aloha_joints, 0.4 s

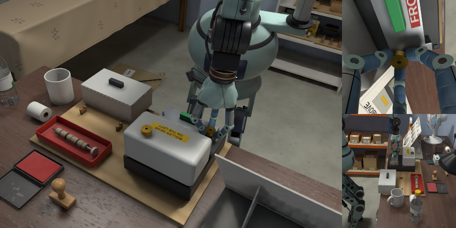R joints -4 28 119 -5 19 -113, 425 24 119, 9 -2 -100, -52 85 -6, 21, tips 0 -18 146, 17 9 146, -15 10 147. Torso joints 273. Base. Camera 997 74 648, -73 -20 -65, -30 95 5
[-0.065, 0.491, 2.085, -0.093, 0.337, -1.969, 0.15, 0.000, -0.018, 0.146, 0.017, 0.009, 0.146, -0.015, 0.010, 0.147, 0.273, 0.000, 0.000, 0.000]

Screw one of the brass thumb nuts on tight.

[-0.069, 0.492, 2.083, -0.105, 0.339, -0.993, 0.04, 0.000, -0.004, 0.140, 0.000, 0.000, 0.138, 0.000, 0.000, 0.137, 0.273, 0.000, 0.000, 0.000]
